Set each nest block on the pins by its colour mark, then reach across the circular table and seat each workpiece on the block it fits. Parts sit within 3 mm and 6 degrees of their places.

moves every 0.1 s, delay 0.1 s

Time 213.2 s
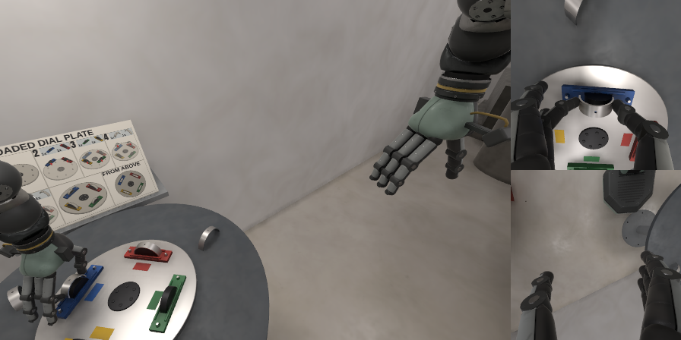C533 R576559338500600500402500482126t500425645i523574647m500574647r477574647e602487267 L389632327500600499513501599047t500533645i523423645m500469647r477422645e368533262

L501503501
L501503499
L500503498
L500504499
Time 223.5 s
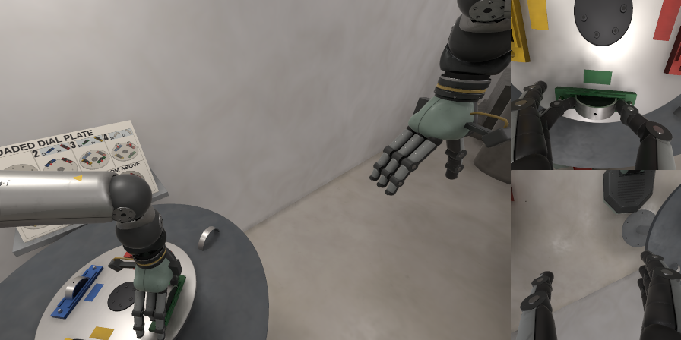C533 R576559338500600500402500482126t500425645i523574647m500574647r477574647e602487267 L447635321499600499512502599058t500538645i523422645m500463646r477421645e390533288

hold
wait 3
L500501499t500491499m500515498r500501500
Lt500496500m500507500
Lt500501500m500500501r500499500
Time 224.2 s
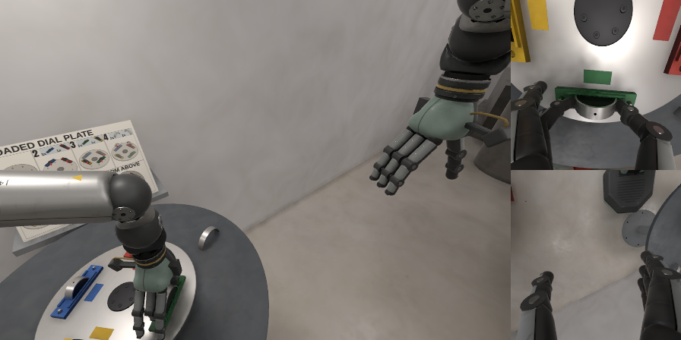C533 R576559338500600500402500482126t500425645i523574647m500574647r477574647e602487267 L447635321499600498512502599060t500539645i523422645m500461647r477421645e390533288

L499499499m500499500r500499500
L499496499t500501500
L500491499
L500480499t500502500i500498499m500499500r500499499
L501471500500497500500t500506500i500491496m500495500r500491495
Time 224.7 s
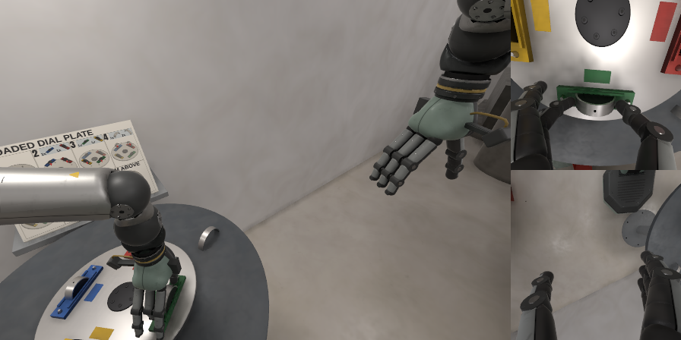C533 R576559338500600499402500482126t500425645i523574647m500574647r477574647e602487266 L447629321499600499512502599062t500540645i523421644m500461647r477420644e389531286

L503475507500484500500t500509500i500487493m500491500r500486492e508481498
L505484517500470500500t500511500i500486492m500489500r500486492e515484504
L507493523500463500500t500511500i500487491m500490500r500487491e516496510
L508497525500460500500i500489492r500490492e516505513
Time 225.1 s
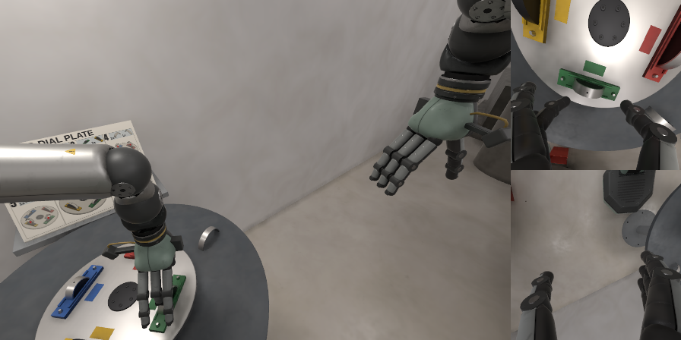C533 R576559338500600500402500482126t500425645i523574647m500574647r477574647e602487267 L450624329500600498467501594085t500551645i523405635m500449647r477404635e394526288

L509499526501459500500i500492493r500493494e519504514
L509500526501460500500i500495496r500495496e521500513
L508500526501460500500e521502513
L508501526501459500500i500498499e519508514
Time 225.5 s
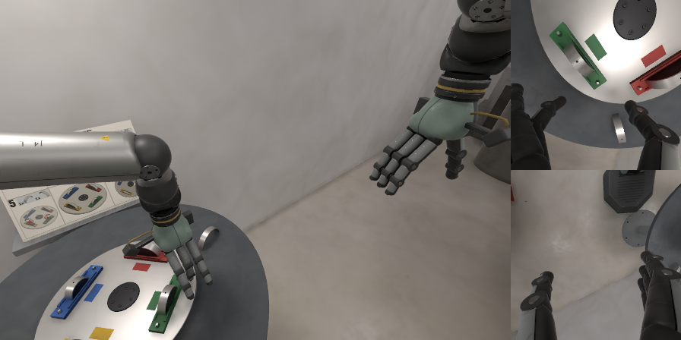C533 R576559338500600500402500482126t500425645i523574647m500574647r477574647e602487266 L453624339500600499423500564089t500554645i523398630m500447647r477397629e402526293

L509501526501459500500e520508513
L508501525500460500500e523504512
L508501526500460500500e523506512
L508501526501459500500e523509512
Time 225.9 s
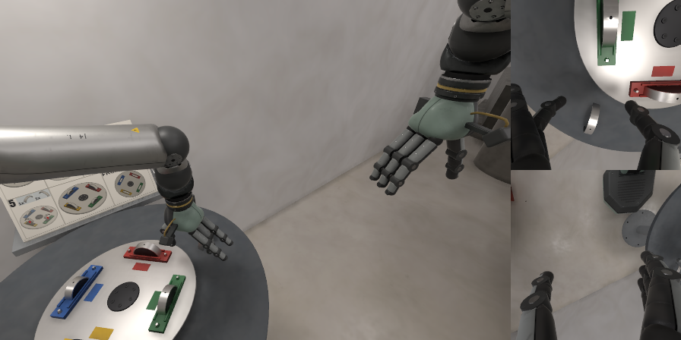C533 R576560338500600499402500482126t500425645i523574647m500574647r477574647e602487266 L458625353500600498400500499089t500554645i523397629m500447647r477397629e411529298

L508502525501460500500e525507511
L508501526501459500500e528508511
L508500525501461500500e527510510
L507501524501462500500e529510509
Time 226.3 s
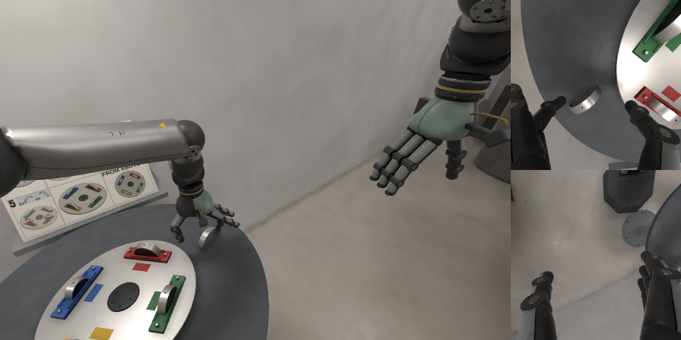C533 R576559338500600499402500482126t500425645i523574647m500574647r477574647e602487266 L461626363500600499415499448089t500554645i523397629m500447647r477397629e423533303

L506500521501467500500e527510508
L505500516501473500500e523512507
L504500511501480500500e518511505
L502500507501487500500e513508503
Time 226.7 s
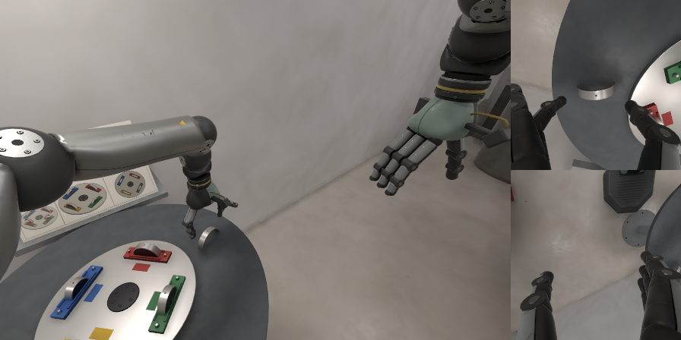C533 R576560338500600499402500482126t500425645i523574647m500574647r477574647e602487266 L464626371500600500444499417089t500554645i523397629m500447647r477397629e432537305

L500500503500494500500
L499499500500498500500
hold
hold
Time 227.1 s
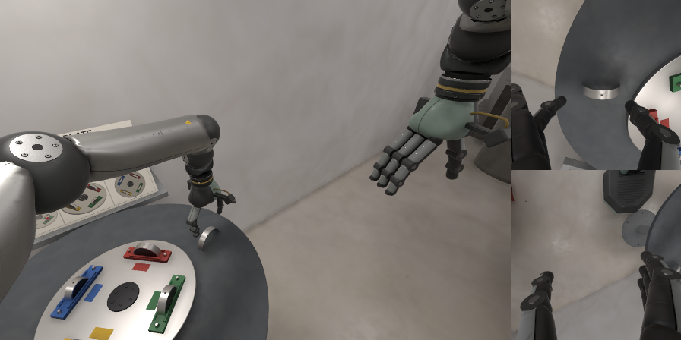C533 R576559338500600499402500482126t500425645i523574647m500574647r477574647e602487266 L464626372500600499449499414089t500554645i523397629m500447647r477397629e434537306

hold
hold
L499499498
L498499498
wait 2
L499499498
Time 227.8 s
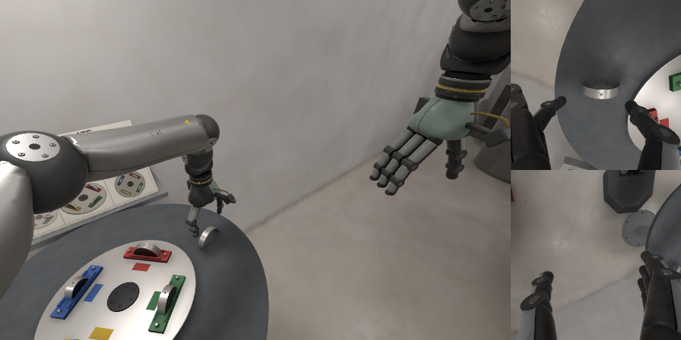C533 R576559338500600499402500482126t500425645i523574647m500574647r477574647e602487266 L464626372500600500449499414089t500554645i523397629m500447647r477397629e434537306

hold
L498504496500499499500
L497512492501497499500
L497522491501497500500
L498528494500498500500
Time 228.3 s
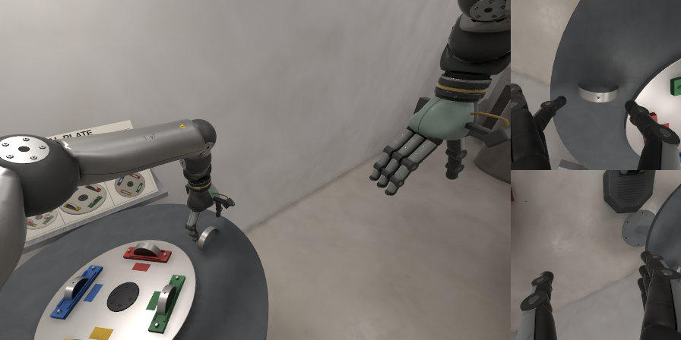C533 R576559338500600499402500482126t500425645i523574647m500574647r477574647e602487266 L463631370500600501451500413089t500554645i523397629m500447647r477397629e429540306

L499528497500498500500
L499521498
L500512498
L499505498
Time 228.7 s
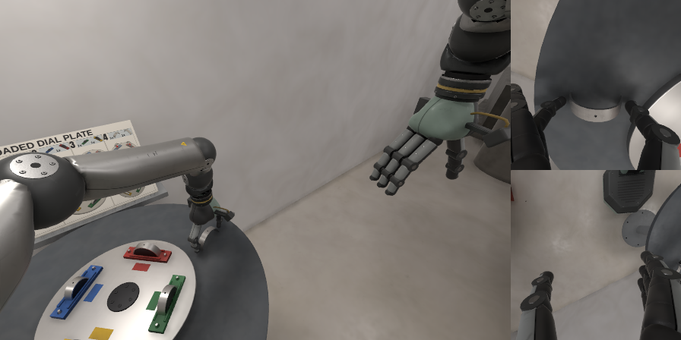C533 R576559338500600499402500482126t500425645i523574647m500574647r477574647e602487266 L463641369500600500453500412089t500554645i523397629m500447647r477397629e429546307

hold
hold
Lt500496500m500503500
Lt500495500m500505500
hold
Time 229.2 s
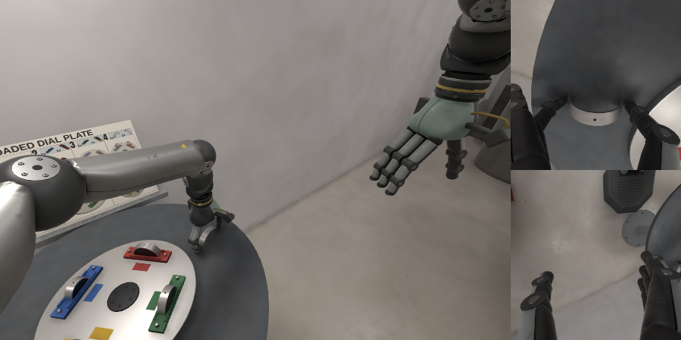C533 R576559338500600499402500482126t500425645i523574647m500574647r477574647e602487266 L463641369500600500453500412085t500552645i523397629m500449647r477397629e429546307

Lt500497500m500505500
Lm500505500
Lt500500501m500504500
Lt500496500i500502502m500509500r500502502
Lt500491500i500506505m500515499r500506505
Lt500490500i500507506r500508506
Lt500488500i500507505m500516499r500507506
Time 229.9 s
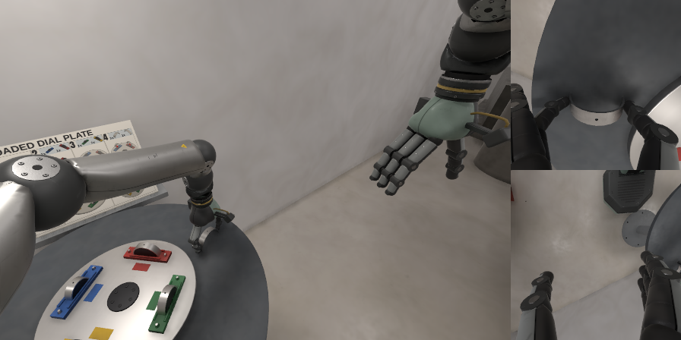C533 R576559338500600499402500482126t500425645i523574647m500574647r477574647e602487266 L463641370500600500453500412078t500550645i523401632m500454646r477401632e429546307

Li500506505m500516499r500506505
Li500507505r500507505
Li500507504
hold
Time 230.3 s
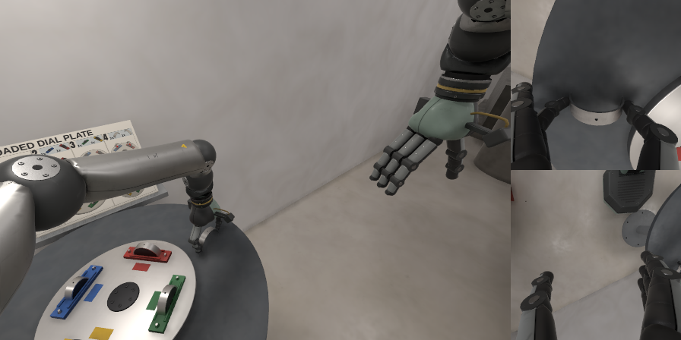C533 R576559338500600499402500482126t500425645i523574647m500574647r477574647e602487266 L463641370500600500453500412078t500550645i523409638m500454646r477409639e429546307

Li500505503r500504502
L499499499i500507504r500504502
L500498500i500507504r500505502
L500493499500501499500i500505502r500505502
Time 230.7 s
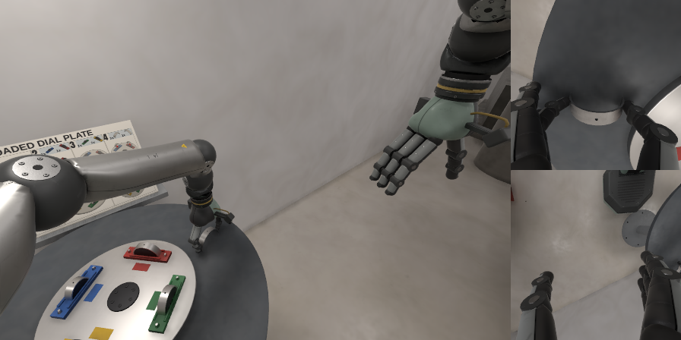C533 R576559338500600499402500482126t500425645i523574647m500574647r477574647e602487266 L463641370500600500453500412078t500550645i523418643m500454646r477416642e429546307

L499486498i500503501r500505502
L494480492500505500500i500503501r500505502
L488477481500511500500e480479493
L480478470500516500500e465475487
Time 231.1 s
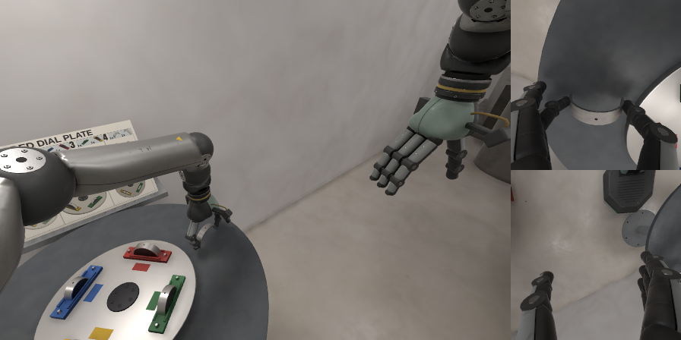C533 R576559338500600499402500482126t500425645i523574647m500574647r477574647e602487266 L461634366500600500445500416077t500549645i523422645m500454646r477421644e423540305

L473483459500519500500
L470488453500520500500m500511499
L469492452500520500500t500496500m500505500
L469493452499520500500t500518500i500475484m500499501r500475484
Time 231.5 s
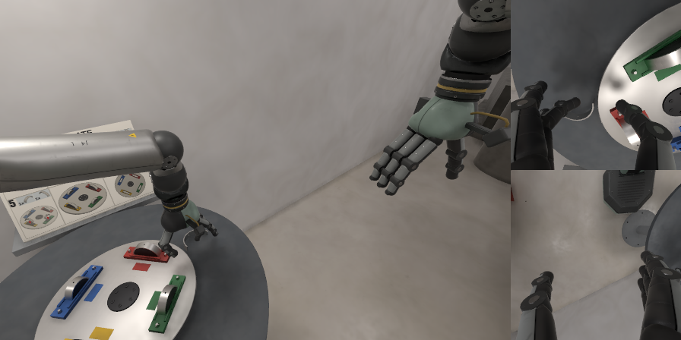C533 R576559338500600499402500482126t500425645i523574647m500574647r477574647e602487266 L447628345500600501421501439051t500540645i523421645m500471646r477421644e402532295

L481496469499513500500t500515500m500502501
Lt500509499m500504501
L500500499t500497499
Lt500493499i500498498m500505500r500498498
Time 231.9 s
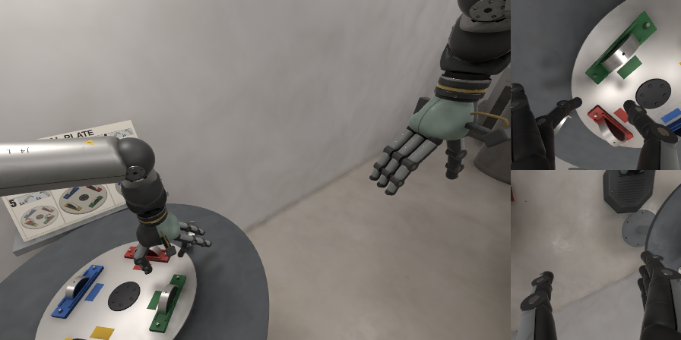C533 R576559338500600499402500482126t500425645i523574647m500574647r477574647e602487267 L444627340501600501416501445060t500551645i523398630m500473647r477398629e395530290

Lt500493500m500505500
Lt500494500m500505500
Lt500493500m500486500
L500498499t500498500m500481500
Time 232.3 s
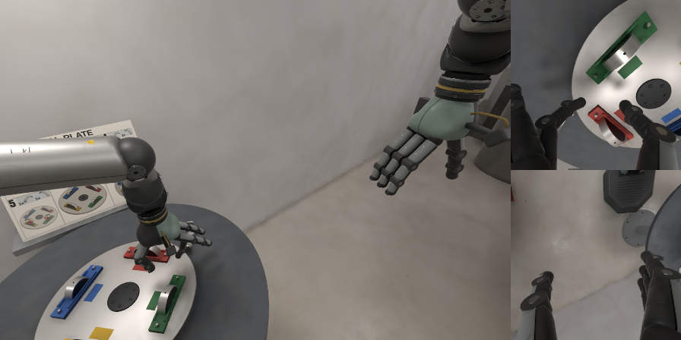C533 R576559338500600500402500482126t500425645i523574647m500574647r477574647e602487266 L444627340500600500416500445050t500544645i523397629m500475647r477398629e395530290

L500497499t500503500m500479500
Lt500505500
L499499499
hold
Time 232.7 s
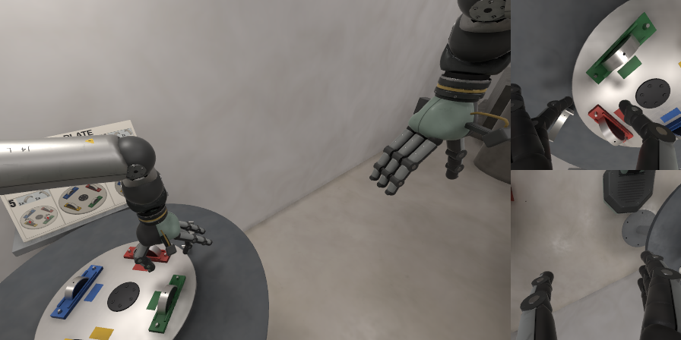C533 R576559338500600499402500482126t500425645i523574647m500574647r477574647e602487266 L444626340500600500416500445073t500546645i523397629m500456647r477398629e395530290

hold
hold
hold
L500498504500495500500t500503500m500497500
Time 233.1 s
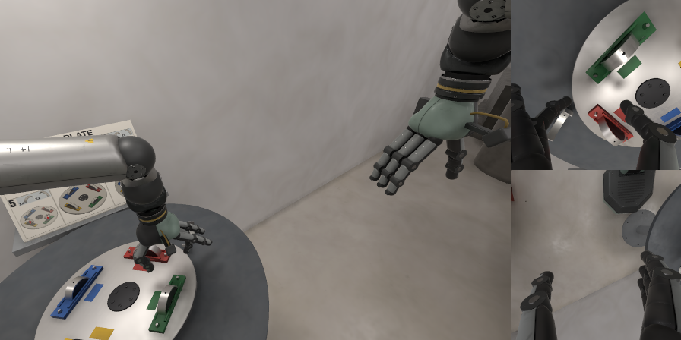C533 R576559338500600499402500482126t500425645i523574647m500574647r477574647e602487266 L444626340500600500417500444074t500547645i523397629m500455647r477398629e395530290

L501496509500489500500t500506500m500494500
L502493515500483500500t500509500m500491500e512498507
L502491521500478500500e518492508
L503489526500473500500e522495510
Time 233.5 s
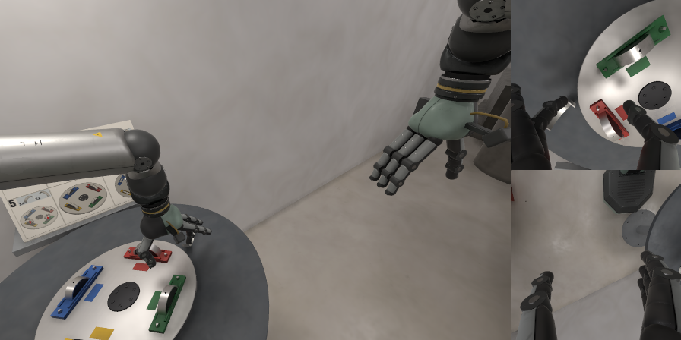C533 R576559338500600499402500482126t500425645i523574647m500574647r477574647e602487266 L445624347500600500432500427089t500554645i523397629m500447647r477398629e400529293

L504488531500468500500e525501513
L503488532500466500500e529498513
L503487532501467500500e532497513
L503489526501472500500e527503511
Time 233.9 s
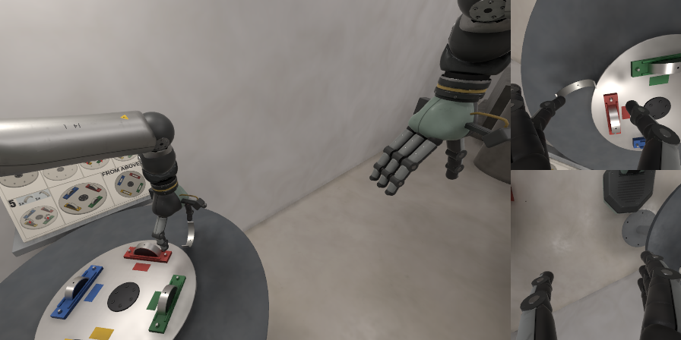C533 R576560338500600499402500482126t500425645i523574647m500574647r477574647e602487266 L447619361500600500475500403092t500556645i523397629m500446647r477398629e412528298

L502491521501477500500e524503509
L501493515501484500500e521499506
L500495510501489500500e516500505
L499497504500494500500e509502503
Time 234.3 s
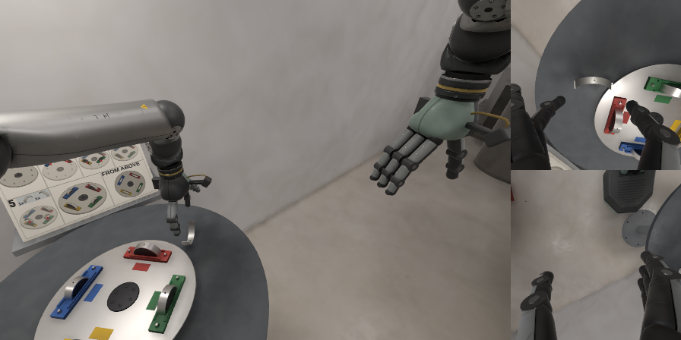C533 R576559338500600499402500482126t500425645i523574647m500574647r477574647e602487266 L447616369500600500502500400092t500556645i523397629m500446647r477398629e420527300

hold
hold
hold
hold
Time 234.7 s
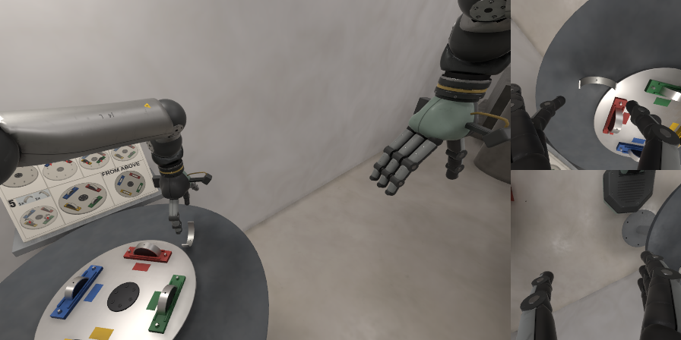C533 R576559338500600499402500482126t500425645i523574647m500574647r477574647e602487266 L447616369500600500504500400092t500556645i523397629m500446647r477398629e420528301

hold
hold
hold
hold
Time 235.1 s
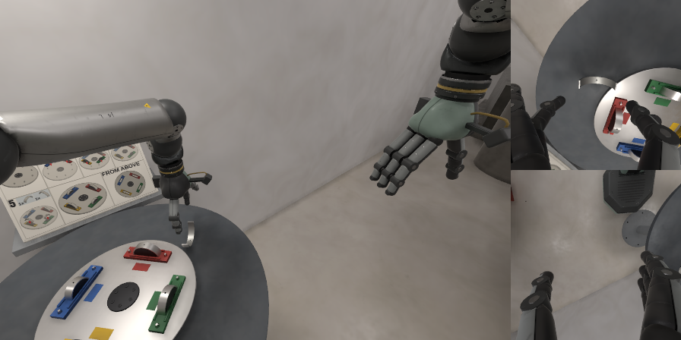C533 R576559338500600499402500482126t500425645i523574647m500574647r477574647e602487266 L447616369500600500504500400092t500556645i523397629m500446647r477398629e420528301

hold
hold
hold
hold
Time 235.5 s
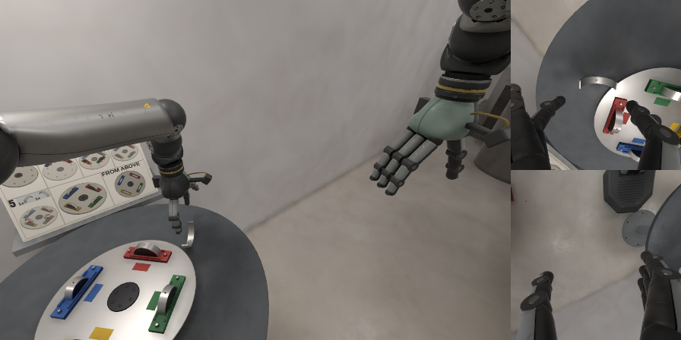C533 R576559338500600499402500482126t500425645i523574647m500574647r477574647e602487266 L447616369500600500504500400092t500556645i523397629m500446647r477398629e420528301

hold
hold
L499503499501500494500
L498507499501500487500
L495512498500500481500
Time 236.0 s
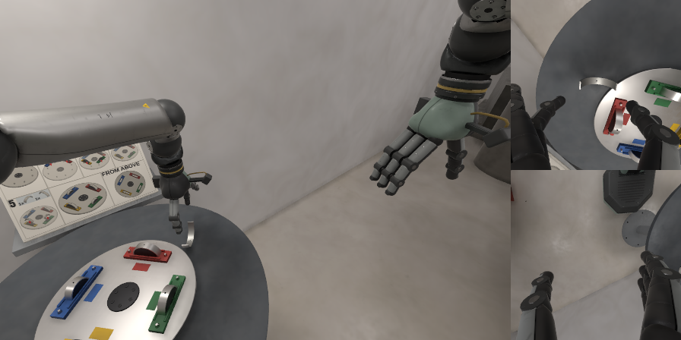C533 R576560338500600499402500482126t500425645i523574647m500574647r477574647e602487266 L447617370506600501504501400092t500556645i523397629m500446647r477398629e414530300

L494514497501500476500
L491517497502500470500
L489519496502500466500
L490520496501500466500
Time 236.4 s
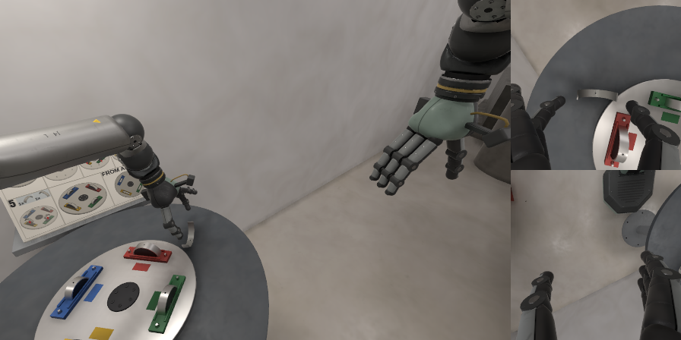C533 R576559338500600499402500482126t500425645i523574647m500574647r477574647e602487266 L446625369549587502504500400092t500556645i523397629m500446647r477398629e394544293

L493521497501500468500
L499522498502500477500
L504520499501500487500
L507517499500500494500
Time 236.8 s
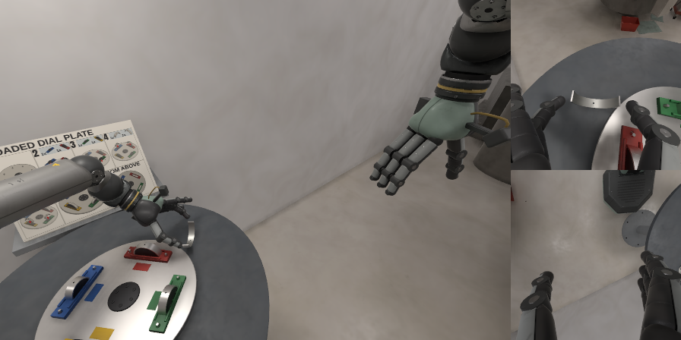C533 R577559338500600499402500482126t500425645i523574647m500574647r477574647e603487266 L445632368574567503504500400092t500556645i523397629m500446647r477398629e388560290

L506512499t500497500m500501500
L503506499t500494500m500504500
L501501499
Lm500504500
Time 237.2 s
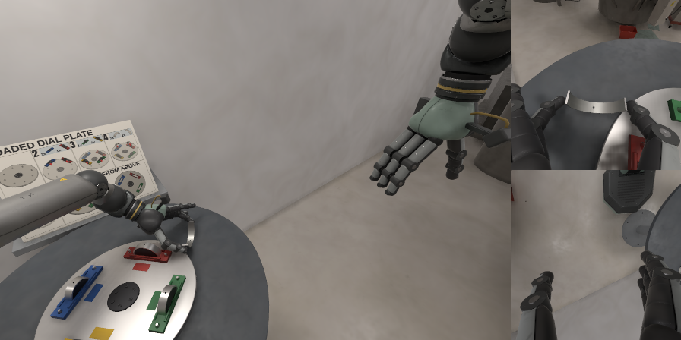C533 R576559338500600499402500482126t500425645i523574647m500574647r477574647e602487266 L447637369576564503504500400087t500553645i523397629m500448647r477398629e388563290

Lm500504500
Lm500504500
Lt500498500m500504500
Lt500497500m500505500
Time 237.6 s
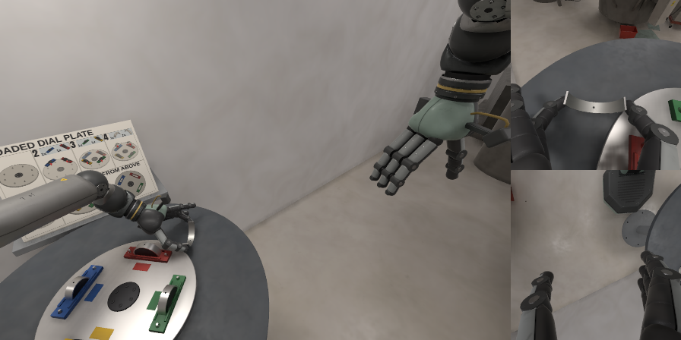C533 R576559338500600499402500482126t500425645i523574647m500574647r477574647e602487266 L447637369576565503504500400081t500551645i523397629m500452647r477398629e388563290

Lt500501500m500501500
Lt500497500i500502501m500506500r500501501
Lt500493500i500506505m500512499r500503503
Lt500489500i500506505m500516499r500506505
Li500506505r500506505
Lt500488500i500506505m500516499r500506505
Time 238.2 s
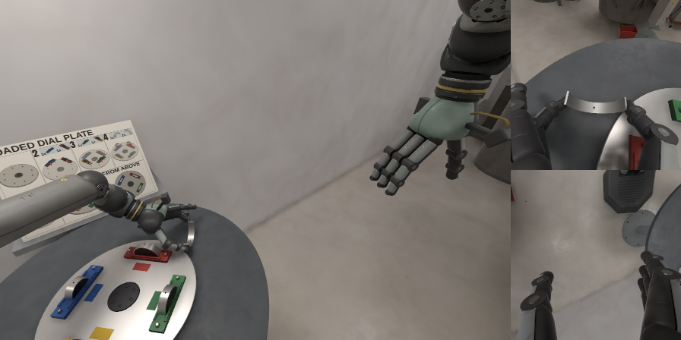C533 R576559338500600499402500482126t500425645i523574647m500574647r477574647e602487266 L447637368576565503504500400077t500549645i523403634m500454646r477402633e388563290

Li500507505r500506505
Li500507504r500507505
Li500507504r500507504
Li500507504r500507504
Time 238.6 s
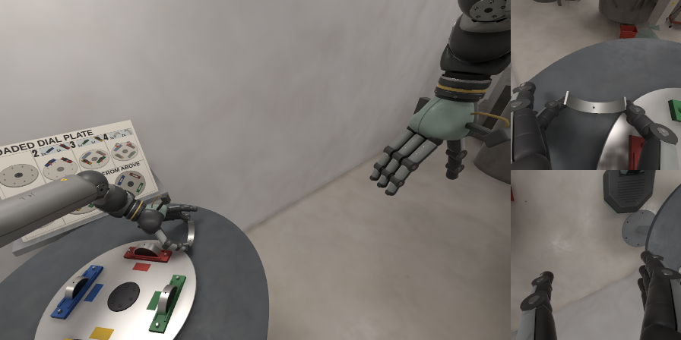C533 R576559338500600499402500482126t500425645i523574647m500574647r477574647e602487266 L447637369576565503504500400077t500549645i523412639m500454646r477410639e388563290

L501499499i500507504r500507504
Li500507504r500507504
Li500507503r500507504
hold
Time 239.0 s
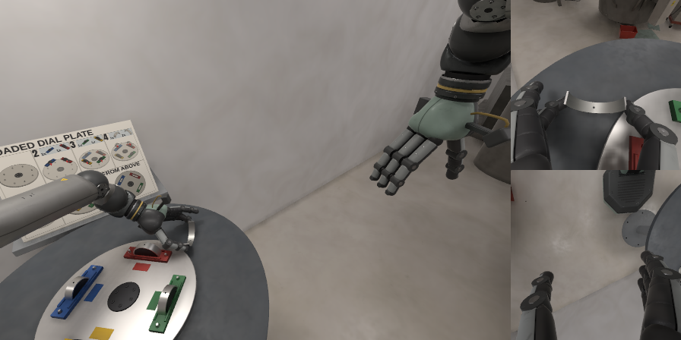C533 R576559338500600499402500482126t500425645i523574647m500574647r477574647e602487266 L447637369576565503504500400077t500549645i523419644m500454646r477418643e388563290

Lr500504502
L500498498501500499500
L500496498e499497498
L499493497
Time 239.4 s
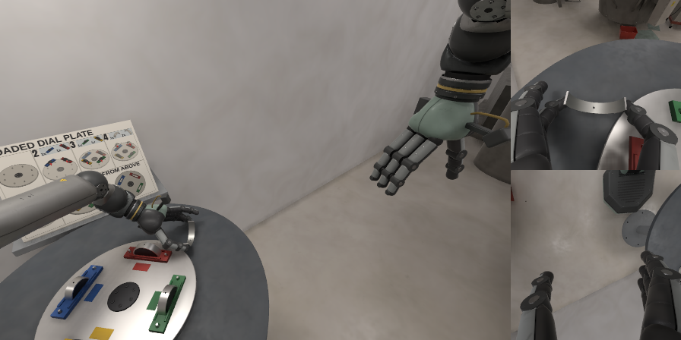C533 R576559338500600499402500482126t500425645i523574647m500574647r477574647e602487266 L447637368577564503504500400077t500549645i523422645m500454646r477421645e387563290

L500487498
L501483498502500503500
L504480496505501508500
L510482494509503514500
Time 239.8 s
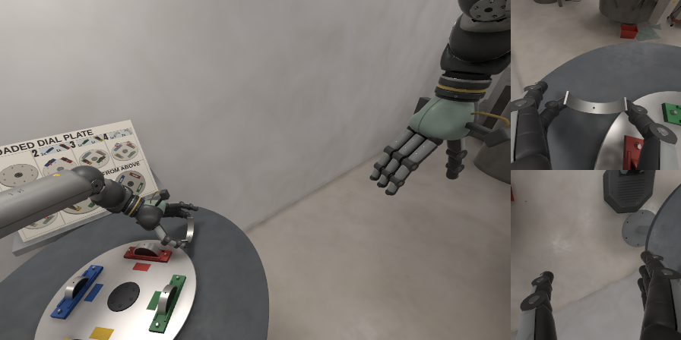C533 R577559338500600499402500482126t500425645i523574647m500574647r477574647e602487266 L448630368573568505503504400077t500549645i523422645m500454646r477422645e385558288

L518489490513505521500
L522495488515507525500
L524498487515508527500e513470507
L523500488513508528500e522471513
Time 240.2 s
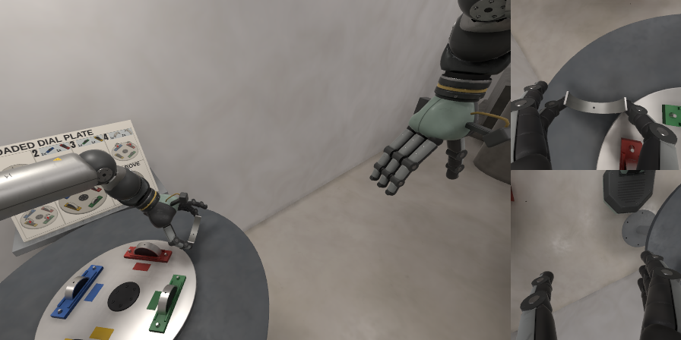C533 R576559338500600499402500482126t500425645i523574647m500574647r477574647e602487266 L456628364547587516489524404077t500549645i523422645m500454646r477422645e386547288

L524500488513508528500e531473518
L524502487512509529500e540474521
L523503487510509529500e552476524
L524503487509509530500e564479525
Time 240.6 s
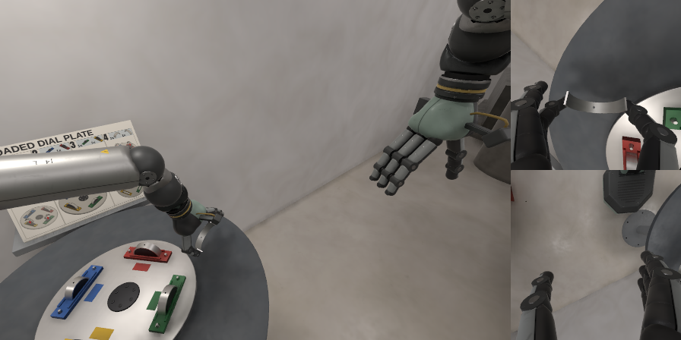C533 R576559338500600499402500482126t500425645i523574647m500574647r477574647e602487266 L466630358505595530461530413077t500549645i523422645m500454647r477422645e402535296

L524503487508509530500e574483523
L523506487507508530500e582490519
L523507487505508531500
L520509488504507528500e587503505
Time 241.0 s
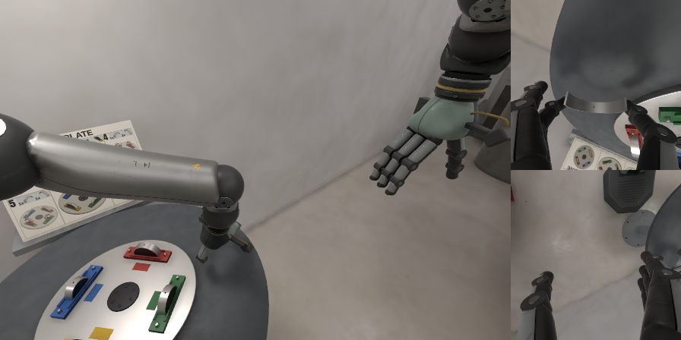C533 R576559338500600499402500482126t500425645i523574647m500574647r477574647e602487266 L474632354472588540441517421077t500549645i523422645m500454646r477422645e436530304

L516511490503506524500e580505497
L509512494502504518500e557512496
L503514497e527514499
L499513498e510511501
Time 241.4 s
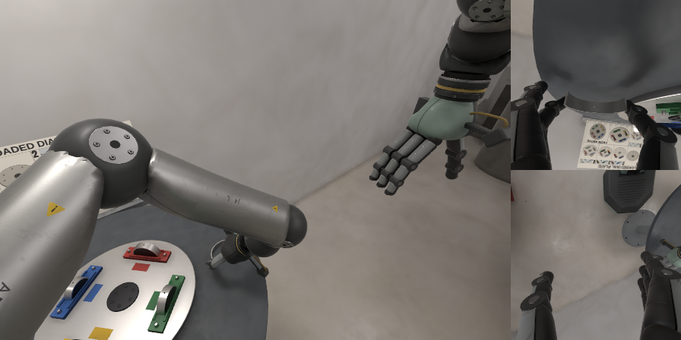C533 R576559338500600500402500482126t500425645i523574647m500574647r477574647e601487267 L477637352454577545434503425077t500549645i523422645m500454646r477422645e459534303

hold
hold
hold
Lt500491499m500515499r500501500
